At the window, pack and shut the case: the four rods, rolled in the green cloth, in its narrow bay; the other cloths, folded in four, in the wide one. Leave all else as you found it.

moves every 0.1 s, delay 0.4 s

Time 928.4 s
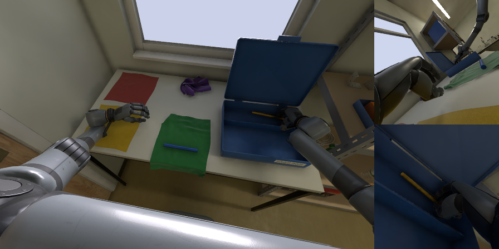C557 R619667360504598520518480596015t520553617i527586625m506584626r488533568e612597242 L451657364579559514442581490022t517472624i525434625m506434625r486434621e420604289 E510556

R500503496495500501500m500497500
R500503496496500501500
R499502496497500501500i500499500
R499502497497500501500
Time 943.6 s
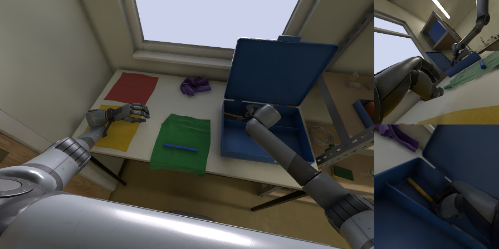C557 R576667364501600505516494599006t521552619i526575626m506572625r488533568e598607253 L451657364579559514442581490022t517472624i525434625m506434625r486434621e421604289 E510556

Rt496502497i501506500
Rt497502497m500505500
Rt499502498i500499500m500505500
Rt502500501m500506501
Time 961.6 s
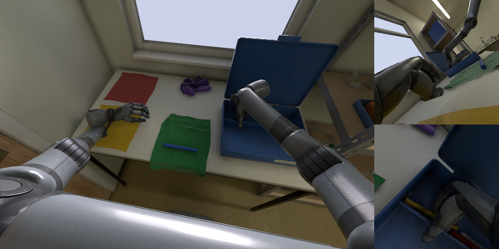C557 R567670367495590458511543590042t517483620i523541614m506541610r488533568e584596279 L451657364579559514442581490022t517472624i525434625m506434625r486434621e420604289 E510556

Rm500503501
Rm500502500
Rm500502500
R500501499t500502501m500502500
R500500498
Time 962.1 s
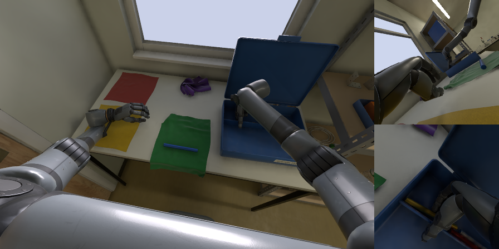C557 R567669366495590457511543590042t517483620i523541614m506542612r488533568e585596278 L451657364579559514442581490022t517472624i525434625m506434625r486434621e420604289 E510556

Rm500501501
R500501498t501501500m500500501
R500501497t501499499i500499499m500498500
R500500500t500498499i500499498m500497499
Rt500500501i500498497m500497499
R500500500t500502501i500498499m500499500
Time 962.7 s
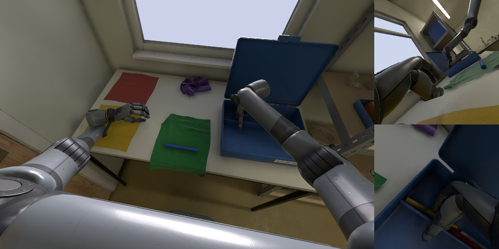C557 R567669366495590457511543590041t517485621i523541614m506544611r488533568e585596278 L451657363579559514442581489022t517472624i525434625m506434625r486434621e420604289 E510556

Rt500501501i500500501m500501501
Rt499498500
Rt499497499i500502502m500501500
Rt499497499i500503503
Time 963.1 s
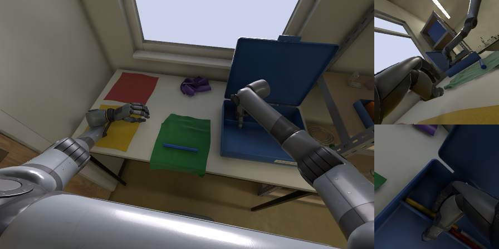C557 R567669366495590457511543590040t518484620i523540612m506541611r488533568e585596278 L451657363579559514442581489022t517472624i525434625m506434625r486434621e420604289 E510556

R501499500t500498500i500504503
R501496501i500502501
R500495502t500501500i500499499
hold
hold
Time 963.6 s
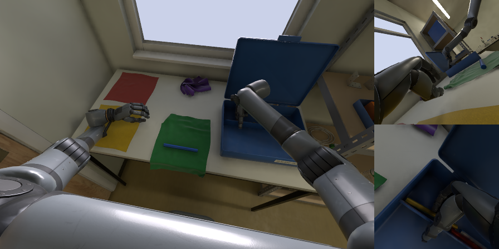C557 R567669366495590457511543590042t517483620i523541614m506542611r488533568e585596278 L451657363579559514442581489022t517472624i525434625m506434625r486434621e420604289 E510556

Rt500501501i500499499
Rt500502501i500501501m500503503
Rt500501501i500502502m500504504
Rt500499500
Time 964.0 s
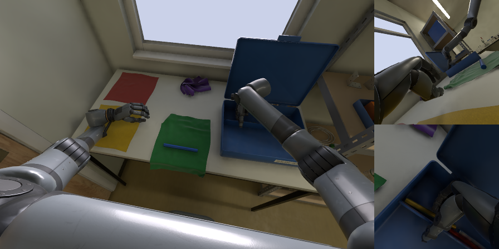C557 R567668366495590457511543590042t517483620i523542614m506542611r488533568e585596278 L451657363579559514442581489022t517472624i525434625m506434625r486434621e420604289 E510556

Ri500502502m500503503
Ri500502502
Rm500502503
Ri500502502
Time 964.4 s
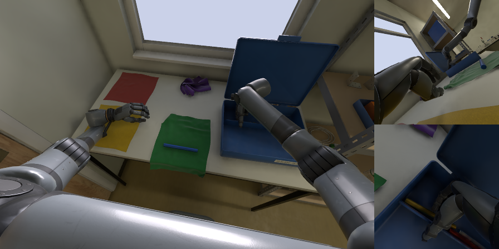C557 R567668366495590457511543590042t517485621i523542615m506544614r488533568e585596278 L451657363579559514442581489022t517472624i525434625m506434625r486434621e420604289 E510556

Rm500502502
Ri500502502
Ri500502501m500501501
Ri500502502
hold
Ri500501501m500501501
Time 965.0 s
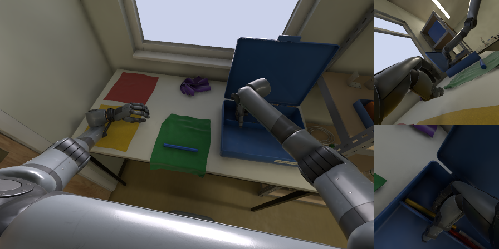C557 R567668366495590457511543590048t517483620i524547619m506549619r488533568e585596278 L451657363579559514442581489022t517472624i525434625m506434625r486434621e420604289 E510556

hold
R500497499
R500493499m500501501
R500493499
Rm500499500
Rm500499499
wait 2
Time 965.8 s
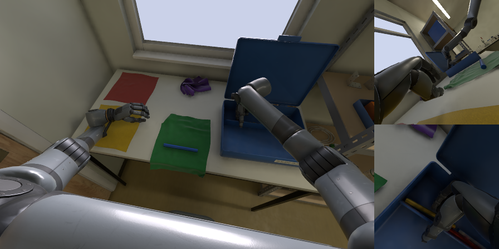C557 R567666366495590457511543590049t517483620i524548621m506549620r488533568e586596278 L451657363579559514442581489022t517472624i525434625m506434625r486434621e420604289 E510556

hold
Ri500503502m500504503
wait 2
Ri500503501m500503502
Ri500503501
Rm500502502
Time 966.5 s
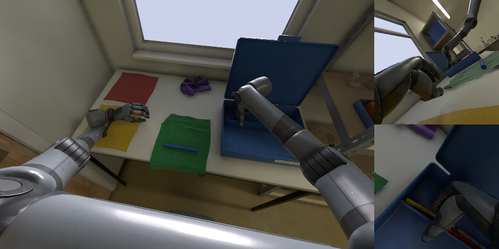C557 R567666366495590457511543590049t517483620i524549621m506549620r488533568e586596278 L451657363579559514442581489022t517472624i525434625m506434625r486434621e420604289 E510556

Ri500501501
Rm500501501
Ri500501501
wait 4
R500501500
R500502499
R500503499
R501503498
R500500500
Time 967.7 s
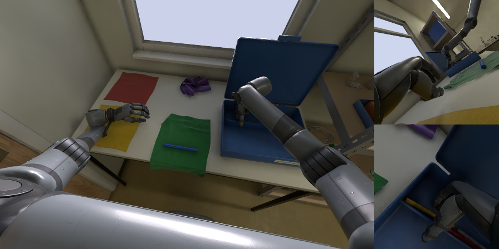C557 R567666366495590457511543590055t517483620i524555625m506555624r488533568e586596278 L451657363579559514442581489022t517472624i525434625m506434625r486434621e420604289 E510556

Ri500502500
hold
hold
Ri500501501
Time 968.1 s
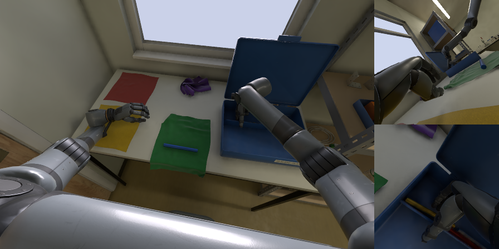C557 R567667366495590457511543590055t517483620i524554624m506555624r488533568e586596277 L451657363579559514442581489022t517472624i525434625m506434625r486434621e420604289 E510556

Ri500499500
Ri500498500
R500500499
Ri500500501
R500500498i500501500
R500499497
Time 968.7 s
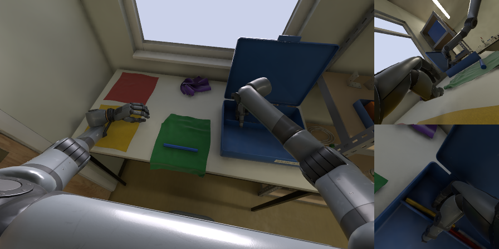C557 R567666366495590457511543590055t517483620i524555625m506555624r488533568e586596278 L451657363579559514442581490022t517472624i525434625m506434625r486434621e420604289 E510556

R500500496i500503500
R500500497
R499500496i500501500
R499500495
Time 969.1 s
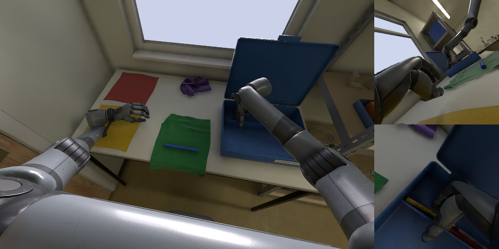C557 R567667365495590457511543590055t517483620i524554625m506555624r488533568e586596277 L451657363579559514442581489022t517472624i525434625m506434625r486434621e420604289 E510556

R500500496i500499500
R500500501m500498500
Ri500498500m500496499
Rm500496499
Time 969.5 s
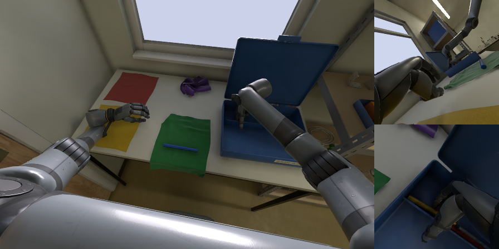C557 R567666364495590458511543590056t517483620i524556625m506556625r488533568e587597276 L451657363579559514442581489022t517472624i525434625m506434625r486434621e420604289 E510556

Rm500496499
Rm500497498
R500500499i500501500m500498498
Rm500500499
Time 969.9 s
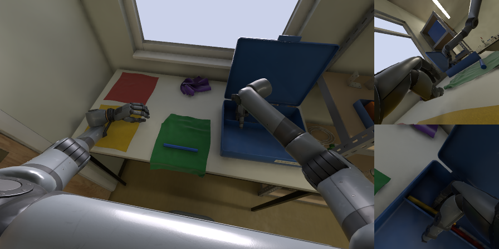C557 R567666364495590457511543590055t517483620i524555625m506555625r488533568e587597276 L451657363579559514442581489022t517472624i525434625m506434625r486434621e420604289 E510556

Le496499499
Rm500501500
Rm500501501 Le491496499
Le489494499
Le490494500
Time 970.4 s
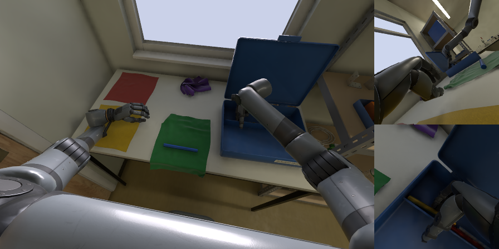C557 R567666364495590457511543590055t517483620i524555625m506554624r488533568e587597275 L451657363579559514442581489022t517472624i525434625m506434625r486434621e420604289 E510556

Rm500499501 Le491493501
Le491492502
Rm500498500 Le491492503
Rm500497499 Le492491504
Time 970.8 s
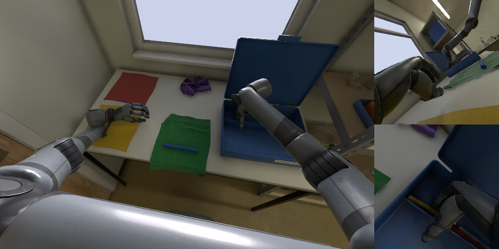C557 R567666364495590457511543590056t517483620i524555625m506556625r488533568e587597276 L451657363579559513442580489022t517472624i525434625m506434625r486434621e417602288 E510556

Rm500498498 L500499500e493490505
Rm500499499 Le494490505
Rm500501499 Le494489506
L500499499500499502500
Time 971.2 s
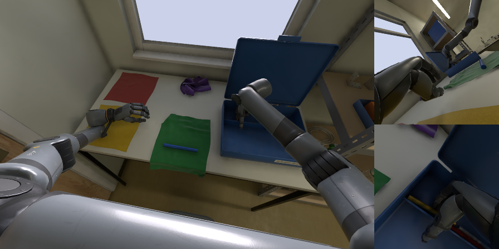C557 R567666364495590457511543590056t517483620i524555625m506555626r488533568e587597276 L451657363579559513442581489022t517472624i525434625m506434625r486434621e413599289 E510556

R501499500 L500497498500497503500
R502497500m500499499 L501493496500495505500
R502496501m500498500 L502490495499493508500
R502495502m500499500 L503487494499491510500
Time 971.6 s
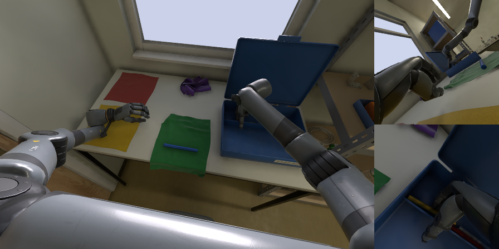C557 R567666364495590457511543590056t517483620i524555625m506555625r488533568e587597276 L451657363579559514442581489022t517472624i525434625m506434625r486434621e410595292 E510556

R503495502 L504486492498490511500
R504495501 L504485492498489511500
R505495500 L505485493497489511500
R505495499501500500500 L507485493496489511500
